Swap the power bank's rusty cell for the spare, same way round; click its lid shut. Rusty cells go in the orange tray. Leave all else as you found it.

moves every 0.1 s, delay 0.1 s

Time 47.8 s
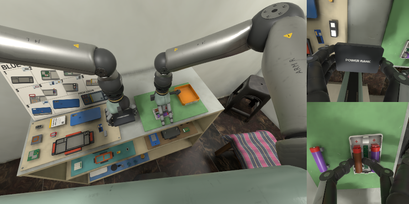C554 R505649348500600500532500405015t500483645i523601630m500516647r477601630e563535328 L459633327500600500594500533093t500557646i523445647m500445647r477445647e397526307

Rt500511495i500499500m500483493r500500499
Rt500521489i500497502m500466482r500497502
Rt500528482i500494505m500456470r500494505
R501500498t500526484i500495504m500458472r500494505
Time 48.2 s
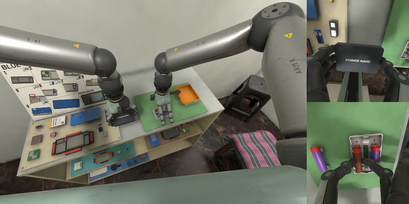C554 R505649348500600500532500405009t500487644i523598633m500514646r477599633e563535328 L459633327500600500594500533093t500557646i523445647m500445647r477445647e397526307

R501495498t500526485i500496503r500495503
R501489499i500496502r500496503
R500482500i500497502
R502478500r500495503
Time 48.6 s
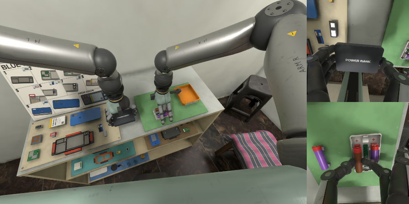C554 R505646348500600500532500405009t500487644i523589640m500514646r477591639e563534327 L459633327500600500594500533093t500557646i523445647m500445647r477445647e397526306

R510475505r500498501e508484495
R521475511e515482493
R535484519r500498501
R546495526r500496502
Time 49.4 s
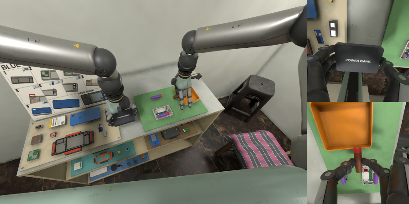C554 R532636363499600500532500405009t500487644i523587641m500514646r477583643e581529322 L459633327500600500594500533093t500557646i523445647m500445647r477445647e397526306

R534500517r500497502
R523500511
R510499506
Rr500500499
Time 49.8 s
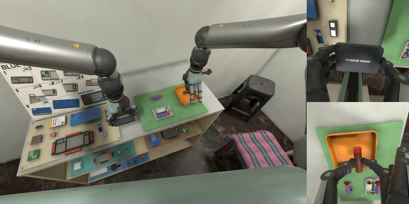C554 R545637371500600499532499405009t500487644i523589640m500514646r477580645e588532320 L459633327500600500594500533093t500557646i523445647m500445647r477445647e397526306

R500499499
hold
R500500499r500498501
R500507499
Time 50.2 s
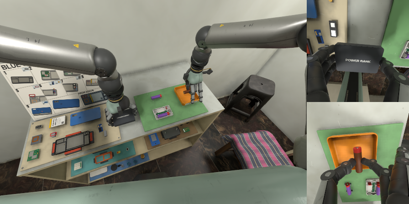C554 R545637371500600500532500405009t500487644i523589640m500514646r477580644e588532320 L459633327500600500594500533093t500557646i523445647m500445647r477445647e397526306

R500515499
R500519498e499517504
R500518498e501519503
R501513499e501515502
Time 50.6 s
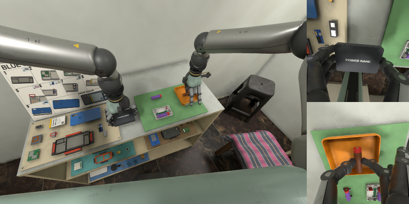C554 R545644371500600499532499405009t500487644i523589640m500514646r477578645e588536321 L459633327500600500594500533093t500557646i523445647m500445647r477445647e397526306

R500508499
R499503499
hold
Lt500466497i500521500
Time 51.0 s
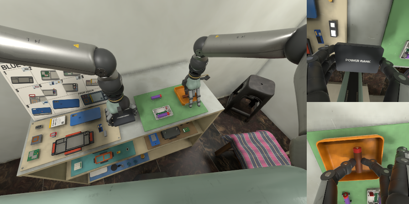C554 R545647371500600500532500405009t500487644i523589640m500514646r477578645e588540321 L459633327500600500594500533093t500557646i523445647m500445647r477445647e397526307

R500499499
Rt500520490m500466481
R500500499t500507497m500487495
Rt500499500m500499500
Rm500500499
Rm500501500
Rt500499500
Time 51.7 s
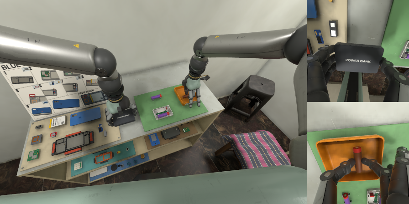C554 R545647371500600500532500405012t500485644i523589640m500515646r477578645e588540322 L459633327500600500594500533093t500557645i523446647m500445647r477445647e397526306

Rt500497500m500503500
Rt500492500i500505497m500506500r500508496
Ri500507495r500514492
R500492499i500506496m500503500r500516491
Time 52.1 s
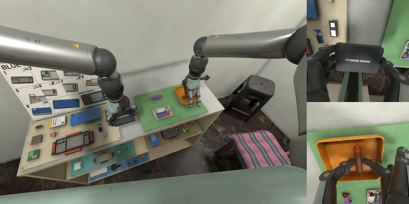C554 R545647371500600500532500405017t500483644i523589640m500517646r477579645e588540322 L459633327500600500594500533093t500557645i523446647m500445647r477445647e397526307

R500484499i500509492m500501500r500515490
R499474499t500498500i500508493r500512491
R494469499t500499501i500507494
R478475498i500505496r500505496
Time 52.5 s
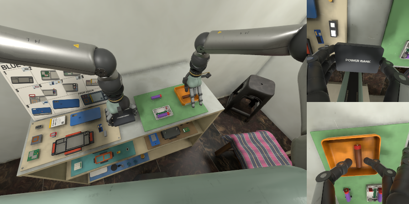C554 R545641371500600500532500405025t500478644i523598633m500521646r477597634e589537321 L459633327500600500594500533093t500557645i523446647m500445647r477445647e397526306

R459486498499500500500
R448494499498500499500
R444499499498500499500
R443500497498500500500e450503513
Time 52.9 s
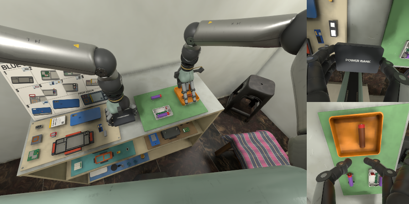C554 R531634371500600499532499405026t500477645i523603629m500521646r477602629e579534324 L459633327500600500594500533093t500557645i523446647m500445647r477445647e397526307

R445500497499500500500
R453503498499500500500
R462509498
R473513498
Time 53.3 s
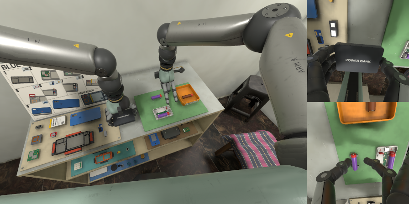C554 R508635370501600496532496405026t500477645i523603629m500521646r477602630e559536328 L459633327500600500594500533093t500557645i523446647m500445647r477445647e397526307

R482514499
R491509499
R498503499
Rr500500499
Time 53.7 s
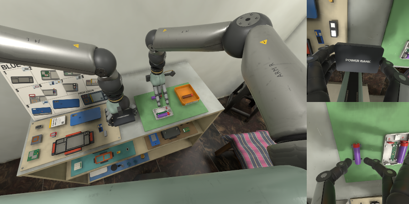C554 R499640370501600495532495405026t500477645i523603629m500521646r477602630e551540329 L459633327500600500594500533093t500557645i523446647m500445647r477445647e397526306

hold
R500500499r500501499
R500507498r500504496
R501514498r500504496
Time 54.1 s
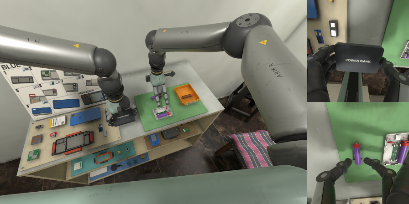C554 R499640370501600496532496405026t500477645i523603629m500521646r477599632e551541329 L459633327500600500594500533093t500557645i523446647m500445647r477445647e397526306

R501514498
R501511498r500504497
R501510498
R501509499r500503497
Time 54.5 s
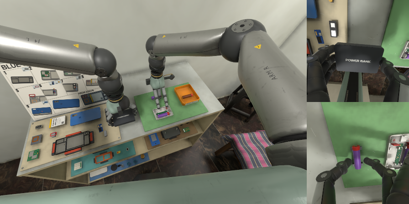C554 R499646370501600495532495405026t500477645i523603629m500521646r477600631e550544330 L459633327500600500594500533093t500557645i523446647m500445647r477445647e397526306

R500505499r500501499
hold
hold
R501501499t500502500m500499500
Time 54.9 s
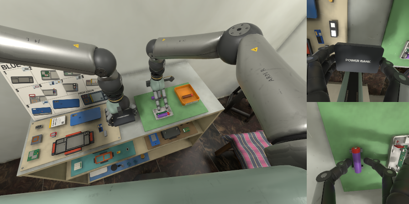C554 R499649370501600496532496405026t500477645i523603629m500521646r477603629e550546330 L459633327500600500594500533093t500557645i523446647m500445647r477445647e397526306

R501502499t500505500m500496500
Rt500505500
Rt500505500m500496500
Rt500506499m500496500
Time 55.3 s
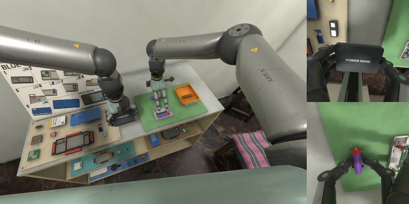C554 R499649370501600496532496405020t500480645i523603629m500518646r477603629e550546330 L459633327500600500594500533093t500557645i523446647m500445647r477445647e397526306

Rt500506499m500496500
Rt500506499m500496500
Rt500501500m500499500
Rt500512495i500498501m500483492r500497503
Rt500523489i500495504m500468482r500494505
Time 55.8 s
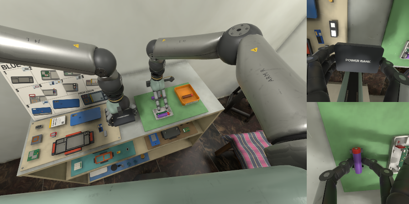C554 R499649370501600496532496405015t500482645i523603629m500515647r477603629e550546330 L459633327500600500594500533093t500557645i523446647m500445647r477445647e397526306

Rt500531483i500494505m500459472r500494505
R500499499t500530483i500494505m500461473r500494505
R500495499i500494505m500461473r500494505
R500489498i500494505r500494505
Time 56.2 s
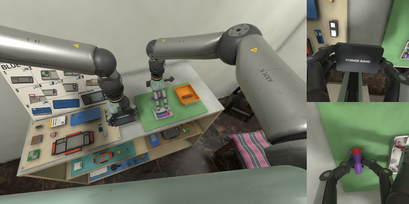C554 R499650370501600496532496405011t500484644i523596635m500512645r477597634e550546330 L459633327500600500594500533093t500557645i523446647m500445647r477445647e397526306

R501484499i500493505m500460473r500493505
R501482498
R502478493501499499500
R504476485501499497500i500496502r500497502
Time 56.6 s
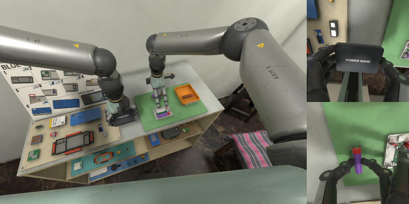C554 R499643369501600496532496405010t500484644i523589640m500513645r477589640e551543329 L459633327500600500594500533093t500557645i523446647m500445647r477445647e397526306

R507483472503500496500
R509494461504501495500i500496502r500497502e513488498
R510499459504500494500i500495502r500499500e506484497
R509500462504500494500e500485497
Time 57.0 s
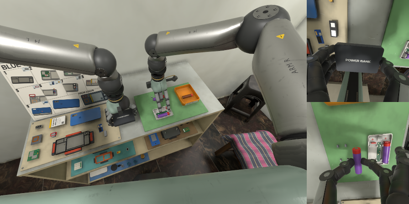C554 R503638357508600501532498405010t500484644i523585642m500513645r477587641e557537329 L459633327500600500594500533093t500557645i523446647m500445647r477445647e397526306

R506506474502500496500i500495502r500499500e498495499
R504511486501500498500i500496502r500496502
R502509494500500499500
Rr500495502
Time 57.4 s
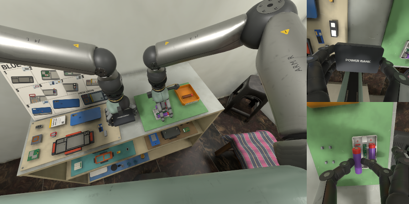C554 R505641348513599505532500405010t500484644i523579644m500513645r477584642e557533328 L459633327500600500594500533093t500557645i523446647m500445647r477445647e397526307

hold
Rr500497501
R500499499r500497501
R501503499500500501500
R501508499
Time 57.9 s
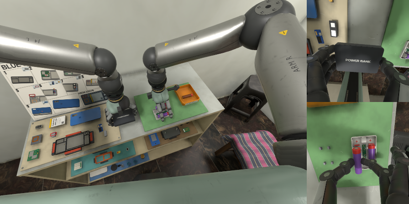C554 R505641348513599504532500405010t500484644i523578645m500513645r477579644e557534328 L459633327500600500594500533093t500557645i523446647m500445647r477445647e397526307

R501509499500500501500
R500508499
R499505498
R497502497
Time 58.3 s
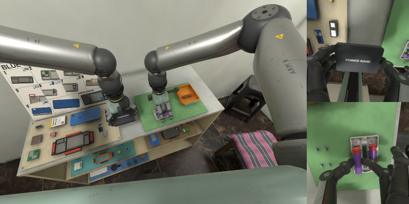C554 R505645347512599504532500405010t500484644i523578645m500513645r477578645e557536329 L459633327500600500594500533093t500557645i523446647m500445647r477445647e397526306

R497500498499500503500
R499500499498500506500
R502501500498500507500
R503503500498500507500
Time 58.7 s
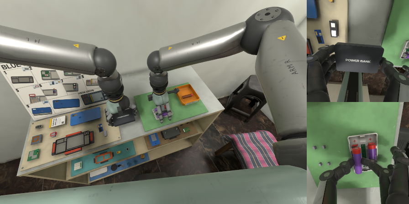C554 R504646347506600502532500405010t500484644i523578645m500513645r477578645e560537329 L459633327500600500594500533093t500557645i523446647m500445647r477445647e397526307

R502503499498500506500
R501504499498500504500
R501505499499500502500
R501504499
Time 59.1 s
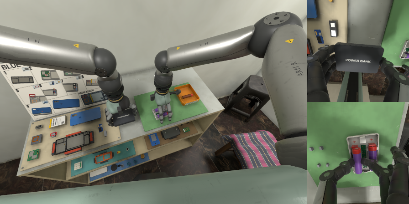C554 R504648347499600499532500405010t500485644i523578645m500513645r477578645e566539328 L459633327500600500594500533093t500557645i523446647m500445647r477445647e397526307

R501503499
hold
hold
Rt500522490m500468482
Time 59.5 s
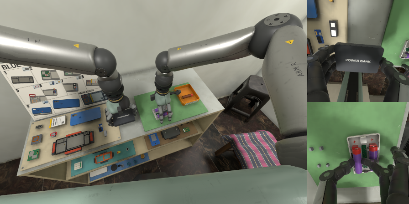C554 R504648348498600500532500405010t500485644i523578645m500513645r477578645e567540328 L459633327500600500594500533093t500557645i523446647m500445647r477445647e397526307

R501502498t500508497m500488495
Rt500499500m500499500
Rm500500499
Rt500499500m500501500
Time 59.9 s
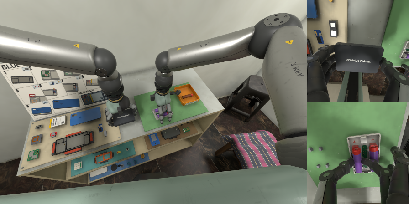C554 R504648347498600500532500405013t500483644i523578645m500515646r477578645e567540328 L459633327500600500594500533093t500557645i523446647m500445647r477445647e397526307

R501500499
Rt500498500i500502499m500502500r500502499
R501499499
R501494499m500502500
R500486499t500499500
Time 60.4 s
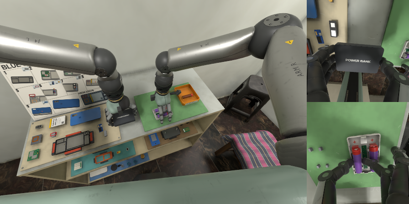C554 R505648347499600499532500405017t500482644i523579645m500516646r477579644e567540328 L459633327500600500594500533093t500557645i523446647m500445647r477445647e397526307

R500476499i500502499r500502499
R502470499i500512494m500501500r500512494
R514470502t500499500i500514492r500516491
R528473506i500513491m500502501 L502500499
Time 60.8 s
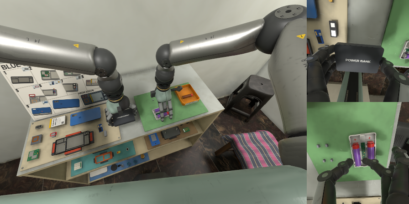C554 R505640347499600500532500405019t500481644i523583643m500517646r477582643e569535327 L459633327500600500594500533093t500557645i523446647m500445647r477445647e397526306

R544479509t500499501i500512491r500512491e535485487 L511500502
R555485511i500510492r500509493e540489484 L521501506
R561488512e542493481 L532502510500499500500
R561489512i500504497e538495480 L540504512
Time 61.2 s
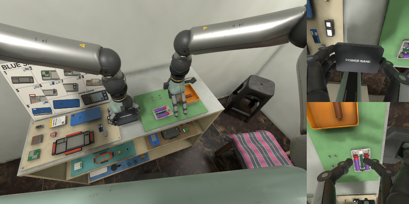C554 R522631351498600500532500405022t500480645i523599632m500519647r477599632e584529321 L463634328500600500594500533093t500557645i523446647m500445647r477445647e402527309

R560489512 L544504513
R558488512r500501499 L546504513500499500500
R550490510500500499500 L545504514e548506510
R542491508 L544504513501499500500
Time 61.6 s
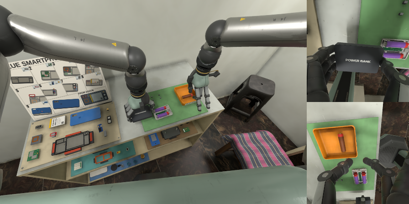C554 R548626356498600499532500405022t500480645i523603629m500519647r477602630e600527311 L481635334499600499594501534093t500557645i523446647m500445647r477445647e419529315

R531493506 L540504513501499500500
R519495503 L535506511
R509497501 L528508509
L522509507
